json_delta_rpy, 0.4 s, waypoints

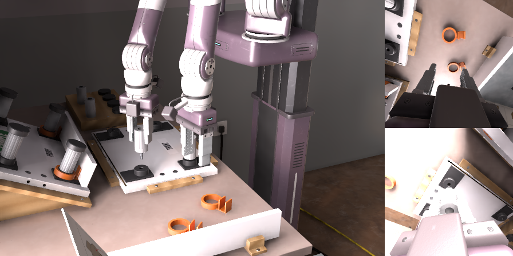R 419 157 135, -1 -1 -100, 70 -71 0, 35. L 351 370 166, 0 0 -100, -21 98 0, 56. Base. Camera 772 1274 671, -38 -83 -40, -91 41 1

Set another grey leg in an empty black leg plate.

{"right": {"position": {"x": 3.0, "y": 1.1, "z": -17.6}, "grip": 0.27}, "left": {"position": {"x": -0.1, "y": -0.1, "z": 0.1}, "rotation": {"roll": 0.1, "pitch": 0.0, "yaw": 0.0}}, "base": {"forward": 0.1, "left": 0.3, "turn_left": 0.0}}
